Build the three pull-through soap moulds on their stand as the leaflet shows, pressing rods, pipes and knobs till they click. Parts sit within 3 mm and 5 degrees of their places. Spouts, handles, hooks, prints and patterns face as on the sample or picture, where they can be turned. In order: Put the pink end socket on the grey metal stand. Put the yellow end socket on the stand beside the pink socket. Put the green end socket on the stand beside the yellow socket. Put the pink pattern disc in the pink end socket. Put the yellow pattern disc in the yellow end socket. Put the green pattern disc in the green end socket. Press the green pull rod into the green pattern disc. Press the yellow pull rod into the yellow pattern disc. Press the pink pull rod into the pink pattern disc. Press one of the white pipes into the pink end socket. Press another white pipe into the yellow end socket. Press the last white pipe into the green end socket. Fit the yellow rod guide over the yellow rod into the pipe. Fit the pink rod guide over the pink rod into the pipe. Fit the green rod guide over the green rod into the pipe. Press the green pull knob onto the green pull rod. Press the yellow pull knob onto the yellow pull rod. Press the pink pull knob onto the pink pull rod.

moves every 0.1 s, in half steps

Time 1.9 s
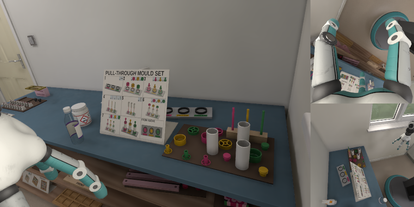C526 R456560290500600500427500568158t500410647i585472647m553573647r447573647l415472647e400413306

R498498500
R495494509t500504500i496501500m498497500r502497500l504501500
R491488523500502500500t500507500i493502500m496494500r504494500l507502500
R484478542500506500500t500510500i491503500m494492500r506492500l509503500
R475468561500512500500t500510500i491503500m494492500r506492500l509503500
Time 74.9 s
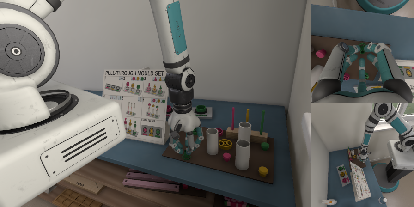C526 R514616390500600500474500597027t500478646i520493646m513517647r487518646l479493647e496454373

R498518498
R500508498
R500502498
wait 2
Rt500503500i497501500m498497500r502498500l503501500
Rt500506500i494502500m496494500r504495500l507502500
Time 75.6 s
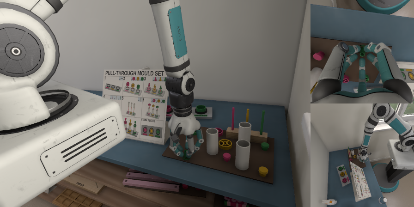C526 R514618390500600500474500597026t500479646i520493646m512517647r487517646l480493647e497457374

Rt500509500i491503500m497496500r505493500l510503500
Rt500505500i495502500m496495500r503496500l505502500
Rt500505500i495502500m496495500r503496500l505502500
Rt500501499i497501498m498498498r501498498l503501498
Rt500504497i493502496m496495495r504495496l508502495
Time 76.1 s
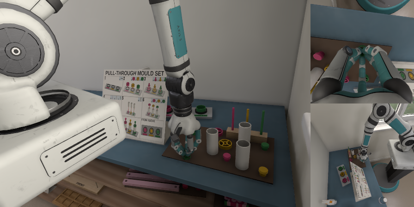C526 R514618390500600500474500597011t500487647i513496647m508511648r492511647l487496647e497456374

Rt500507496i490503494m494491493r506492494l512504493
Rm494492494l510504494
Rt500503498i494502496m496495497r504496497l507502496
Rt500503498
hold
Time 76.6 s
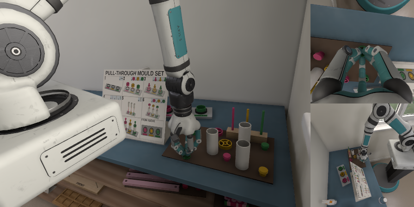C526 R514618390500600500474500597010t500488646i512496646m508511646r492511645l488496646e497457374

hold
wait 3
R500500500
hold
hold
hold
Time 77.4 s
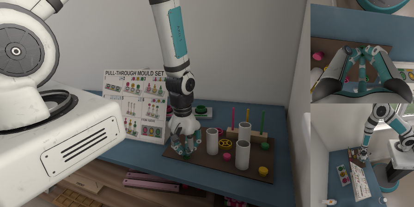C526 R514619391500600500474500597010t500488646i512496646m508511646r492511645l488496646e497457374

R500482498
R502464502
R507450521500498500500
R516448545500494500500
R526462569500490500500
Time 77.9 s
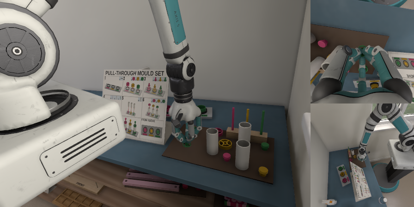C526 R517608398500600500471500596010t500488646i512496646m508511646r492511645l488496646e492450372

R534478586500486500500
R535484594500484500500
R535484594502482500500
R535484594502480500500
R535484594502480500500
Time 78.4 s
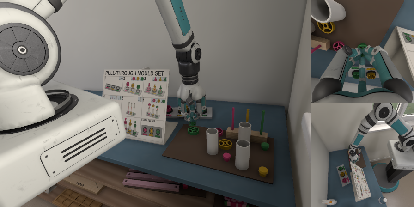C526 R527604424500600500455500589010t500488646i512496646m508511646r492511645l488496646e491455379

R535484594500480500500
R535484592500478500500
R537484592502480500500
R535482592502482500500
R535482592502482500500
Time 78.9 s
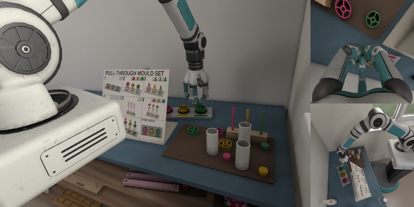C526 R536600450500600499439500579010t500488646i512496646m508511646r492511645l488496646e492467388

R535488592502484498500
R531504581502488498500t500504498m496496497r504496498
R525522564500492500500
R517530539502496500500t500505498i493502497m495495497r504495497l508502496
R508528515502498498500t500504498i494502497m496496497r504496497l507501496
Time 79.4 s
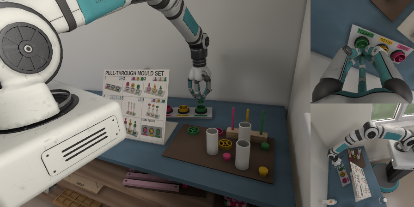C526 R543604467500600500433500574010t500488646i512496646m508511646r492511646l488496646e494486396

R502520502
R500512498l507502496
R500504498
hold
hold
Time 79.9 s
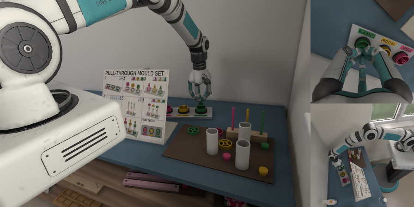C526 R543607468500600500432500574010t500488646i512496646m508511646r492511646l489496646e494488397

R500514498
R500530498
R500534498
R498528498
R498518498
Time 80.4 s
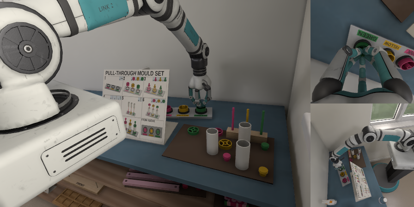C526 R543614468500600500433500574010t500488646i512496646m508511646r493511646l489496646e495494398

R501510496
R501504496
hold
hold
hold
Rt500502499i496501498m498498498r502498498l503501498
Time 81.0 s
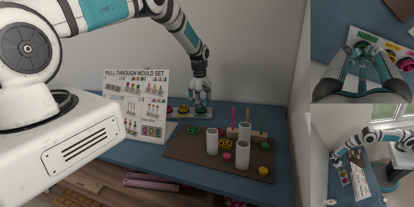C526 R543616468500600500433500574010t500488646i512496646m508511646r492511646l489496646e495495398

Rt500500501i499500500m500499500r500499500l501500500
R500496498t500499500i501500500m500501500r500501500l499500500
R500494498m500501500r500501500
R500494498t500499499i501500499m501501499l499500499
R500490498t500498500i501499500m501501500r499501500l499499500
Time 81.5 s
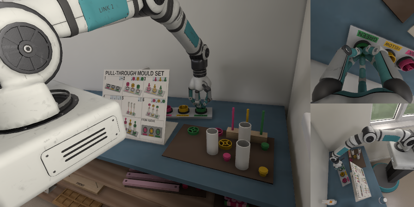C526 R543615468500600500433500574014t500486646i514496646m510513646r492513646l487496646e495495398

R501476496t500496500i505498500m503503500r497504500l496498500
R503460492t500496500i504499500m502503500
R516450472500506500500t500496500i504499500r498502500l496499500
R532446448500514502500
R545452426500522502500t500498501
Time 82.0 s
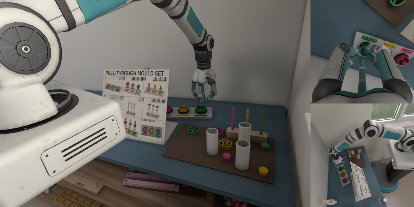C526 R548604460500600500438500578022t500481646i519495646m512516646r489516646l482494646e496485394

R553460415500530500500l499500501
R555464413500534500500r499501500
R553466417500536500500
R550468418500538500500
R548470420500538500500
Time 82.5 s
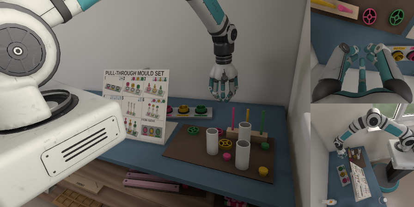C526 R562595437500600501467499595024t500480647i519494646m512516646r488516646l481494647e503471382

R548470422498536500500
R550470422498536500500
R552468421500536500500
R553470415500536500500
R553476415500534500500
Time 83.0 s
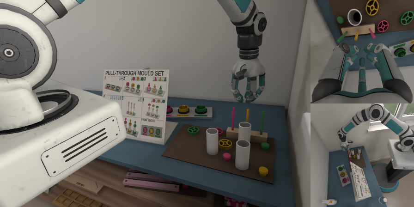C526 R576587416500600501501499600024t500480647i519494646m512516646r488517646l481494647e508464370

R548482420500528500500
R537488439498520500500
R524490459498512500500
R514494476
R508496487500502500500
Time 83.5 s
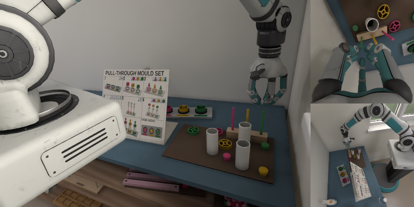C526 R584585403500600500515500599024t500480647i519494646m512516646r488517646l481494647e511463362

R503498492
hold
hold
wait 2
R498514500
R498532500
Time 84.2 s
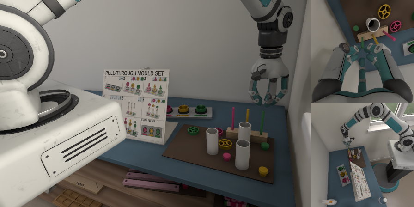C526 R585586403500600500515500599024t500480647i519494646m512516646r488517646l481494647e512464362

R498546500
R498546498
R500536498
R498524498
R498514500
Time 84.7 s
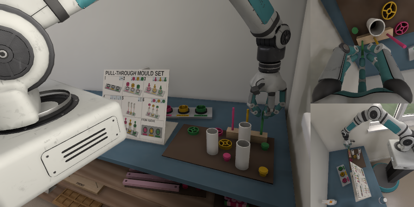C526 R585597403500600500515500599024t500480647i519494646m512516646r488517646l481494647e515470364

R498510500
hold
hold
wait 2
Rt500502500i499500501r500499501l503501500
Rt500505500i496501501m498497501r502497501l506502500
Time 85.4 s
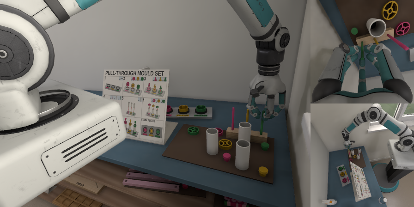C526 R585598403500600500515500599024t500481647i519494646m512516646r488517646l482494647e515471364

Rt500505500r503496500
Rt500505500i494502499m497496500r504495499l506502499
Rt500505500i494502499m496495499r504495499l506502499
Rt500505500i494501500m496495500r503496500l506502500
Rt500505500i495501500m497496500r503496500l505501500
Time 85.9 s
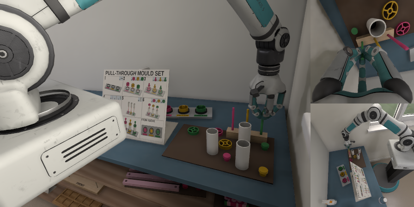C526 R585598403500600500515500599009t500488647i512496647m508511647r492511647l490497647e515471364

Rt500506500i494502500m497495500r503495500l507502502
Rt500501499i499500499m496494500r503495499l502501499
Rm499498499r505493501l501501497
Rt500507496i490503495m494492494r505493495l511504494
Rt500513494i484505491m491488490r508490490l518506491
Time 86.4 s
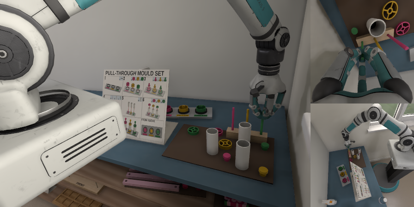C526 R585598403500600500515500599004t500489647i511496648m507508648r495507650l491496649e515471364

R498496498t500514493i483506490r508490489l518507491
R498480498m491488491l518505490
R498460500t500511494i485504491m491487490r508488491l518503490
R497438506l519503490
R493426519
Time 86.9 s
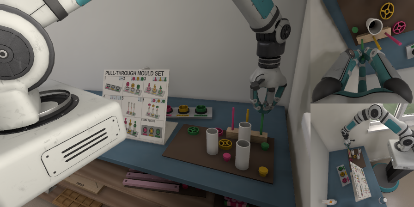C526 R584591403500600500515500599003t500492647i510498647m506509648r494509647l492498650e513466363

R487438549
R479458576
R468472592
R462476595
R458476595
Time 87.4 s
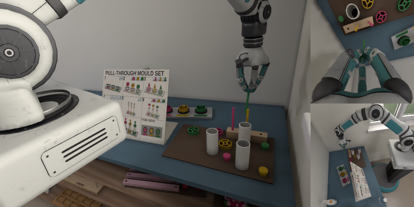C526 R578579424500600500515500599003t500492647i510498647m506509647r494508647l492498650e507465371

R452476592
R447478587
R443478585
R438478582
R434478577
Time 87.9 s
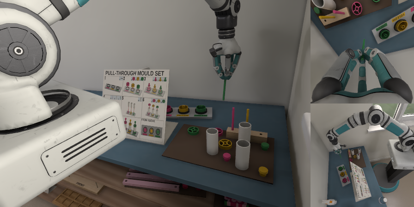C526 R563573448500600500515500599003t500492647i510498647m506509647r494508647l492498650e499467382

R429478573
R427480568
R431496559m492486491l519503489
R441516546
R464530527
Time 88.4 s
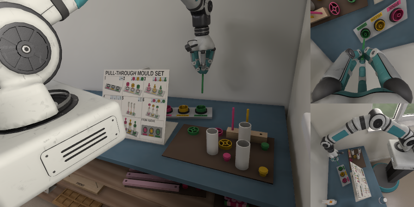C526 R545572466500600500515500599003t500492647i510498647m506509648r494508647l492498650e491468390

R482530510
R496522501
R498514498
hold
hold
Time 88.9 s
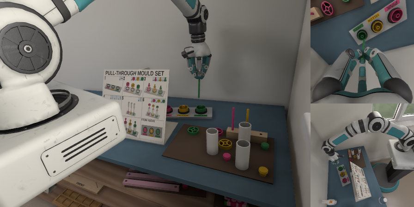C526 R542578468500600500515500599003t500492647i510498647m506509648r495508647l492498650e491471391

hold
R500498498
R500502498500500498500
R500520498497500495500
R500538498491500491500
R500546498
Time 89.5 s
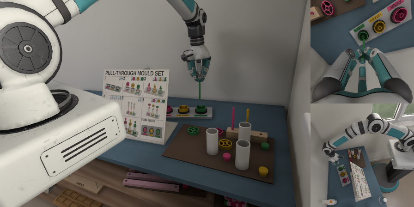C526 R543582468503600497515503599003t500492647i510498647m506509648r495508647l492498650e490474393

R500542498
R501528496
R501516496
Ri485503491m492487491l520502488
hold
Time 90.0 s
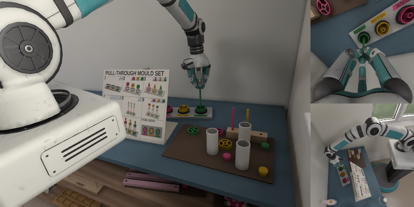C526 R543590468504600496515503599003t500492647i510497647m506509648r495508647l492498650e491478395

R500498498
hold
R501500496
R501508496
R499520496
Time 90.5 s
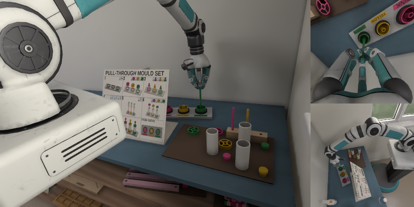C526 R543591468505600496515503599003t500491647i510497647m506509648r495508647l493497650e491479395

R498524498
R498524498
R497526493t501512493i484504490m492486490r508488491l520503488
R497536492t501513492i483505489m491485489r509486489l522503486
R497536492t500514492i481506488m488484488r511485488l522508486
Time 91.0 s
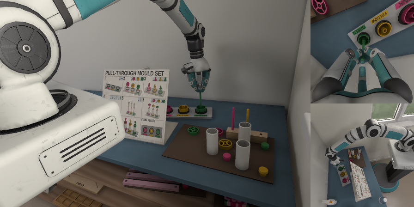C526 R543594468505600497515502599003t500492647i509497647m506508647r495508647l493497650e492481396

R497538492t500514491i480506487m488483487r511484487l523508485
hold
R495534491
R497516493
R499500496
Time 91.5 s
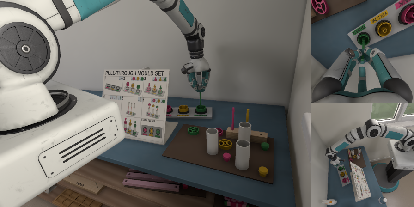C526 R543594468505600497515502599003t500492647i509497647m506509647r494508647l492498650e492481396

R501498496
hold
hold
R499496496t500516490i478507485m486481485r513482485l527507482
R498494498500502500500t500518489i476508483m485479483r514480483l529508480
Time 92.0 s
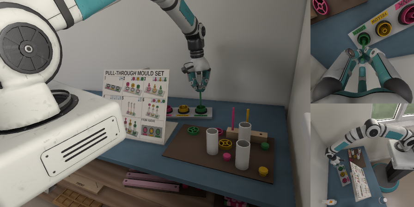C526 R543594468505600496515503599003t500492647i509497647m506509647r494508647l492498650e492480396

R500496498500512500500i475508482m485478482r515479482l529508479
R501496496500520500500t500518488
R501500496500514500500
R500500498500506500500
Rt500513492i481505488m489483488r511484488l522506486
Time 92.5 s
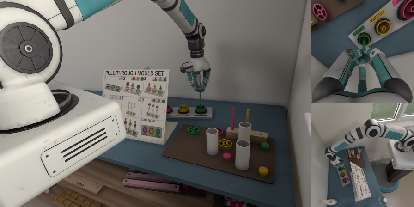C526 R543594468504600495526504597003t500493647i509498647m506509647r495508647l493498649e492481396

hold
Rm488483487
hold
Rt500510494i485504491m491487491r508488491l517504490
Rt500503498i495501497m497495497r503496497l506501497
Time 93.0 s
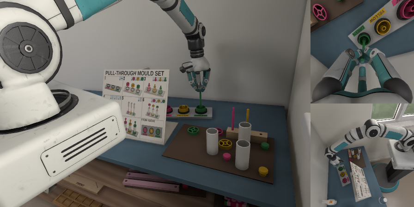C526 R543594468504600495526504597003t500492647i509498647m506509647r494509647l492499650e492481396

Rt500499500i501500500m501500500r500501500l500499499
Rm501501500l499500498
Rr500501500l499500498
Rt500500499i501500500m500501500l499500499
Rt500497499i503499499m502502499r498502499l497499499
